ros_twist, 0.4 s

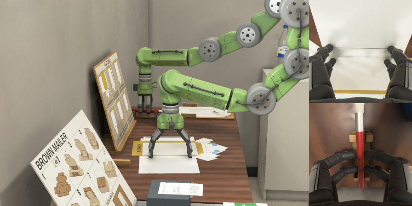R 635 -351 21, 0 1 -100, -1 100 1, 17, tips 18 -18 131, 18 15 131, -18 15 131, -18 -15 131. L 484 159 15, 0 0 -100, 99 11 0, 120, tips 18 68 147, 18 -68 147, -18 -69 147, -18 68 147. Base. Camera 359 1881 617, 10 -97 -24, -99 -10 0

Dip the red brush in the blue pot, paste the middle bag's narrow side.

right_twist: {linear: {x: 0.000, y: 0.000, z: 0.000}, angular: {x: 0.00, y: 0.00, z: 0.00}}
right_gripper: {position: 0.009}
right_thumb: {thumb_x: 0.000, thumb_y: 0.012, thumb_z: 0.000}
right_index: {index_x: 0.000, index_y: 0.002, index_z: 0.000}
right_middle: {middle_x: 0.000, middle_y: 0.002, middle_z: 0.000}
right_ring: {ring_x: 0.000, ring_y: -0.001, ring_z: -0.001}
left_twist: {linear: {x: 0.000, y: 0.000, z: 0.000}, angular: {x: 0.00, y: 0.00, z: 0.00}}
left_gripper: {position: 0.120}
left_thumb: {thumb_x: 0.000, thumb_y: 0.000, thumb_z: 0.000}
left_index: {index_x: 0.000, index_y: 0.000, index_z: 0.000}
left_middle: {middle_x: 0.000, middle_y: 0.000, middle_z: 0.000}
left_ring: {ring_x: 0.000, ring_y: 0.000, ring_z: 0.000}
cmd_vel: {linear: {x: 0.000, y: 0.000}, angular: {z: 0.000}}
